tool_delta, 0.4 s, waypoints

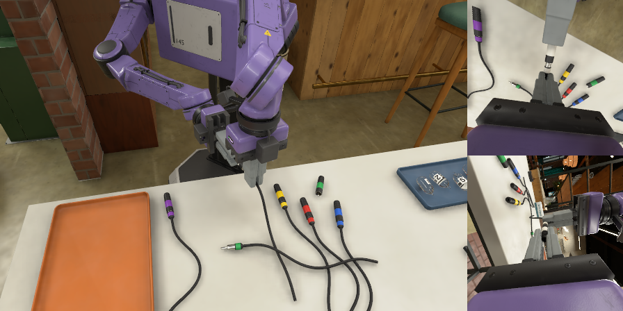R 9 450 493, 45 0 -89, 0 -100 0, 13. L 44 443 425, 0 100 -1, 90 0 43, 4. Camera 524, 1 67 74, 100 -1 0

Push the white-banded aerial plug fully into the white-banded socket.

R499500503500500500487 L513499500500502500496
